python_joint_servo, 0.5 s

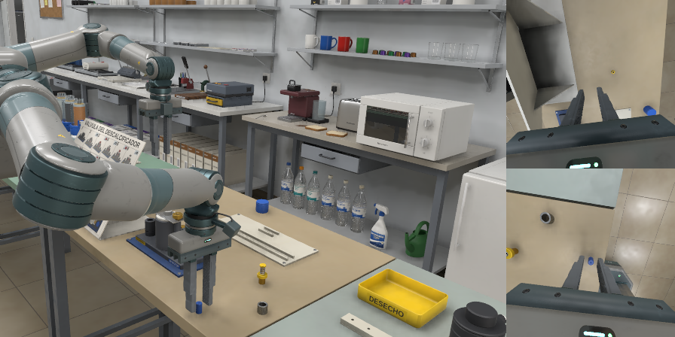R joints 106 107 -127 127 -107 77 -67, 289 -557 27, -1 0 -100, -100 0 1, 32. L joints 105 16 -103 104 -78 78 -4, 540 -3 202, 0 0 -100, 100 0 0, 32. Torso joints 768. Base. Camera -245 -1275 590, 66 70 -28, 74 -67 5
right.servo_j([1.854, 1.874, -2.212, 2.223, -1.872, 1.338, -1.161])
right.gripper.move(0.032)
left.servo_j([1.837, 0.276, -1.804, 1.822, -1.361, 1.357, -0.077])
left.gripper.move(0.032)
torso.move(0.768)
base.move(0.000, 0.000, 0.000)

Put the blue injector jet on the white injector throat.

right.servo_j([1.846, 1.876, -2.205, 2.217, -1.862, 1.329, -1.172])
right.gripper.move(0.007)
left.servo_j([1.838, 0.276, -1.803, 1.822, -1.360, 1.358, -0.077])
torso.move(0.767)
